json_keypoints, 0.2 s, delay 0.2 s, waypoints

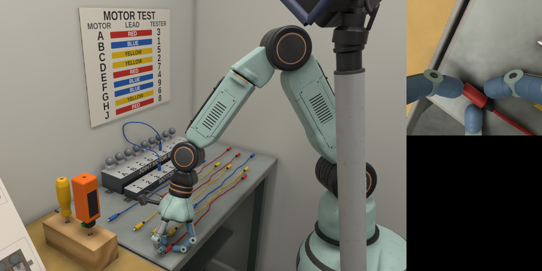R 306 332 4, 1 35 -94, -3 -94 -35, 23, tips 0 -20 132, 17 9 132, -17 9 132. Base. Camera -106 853 587, 48 -79 -37, -85 -53 3
{"arm": {"points": [305.0, 290.3, 116.1, 306.6, 352.7, 11.4, 305.5, 312.1, -3.9], "thumb": [0.0, -20.3, 132.3], "index": [16.9, 9.3, 132.2], "middle": [-17.4, 9.1, 132.3]}, "base": [0.0, 0.0, 0.000]}

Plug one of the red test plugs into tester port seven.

{"arm": {"points": [303.4, 290.9, 115.3, 306.1, 349.1, 8.9, 305.1, 315.9, -3.3], "thumb": [0.0, -19.2, 133.4], "index": [12.8, 7.3, 132.2], "middle": [-12.7, 6.8, 132.3]}, "base": [-0.1, -0.1, 0.000]}
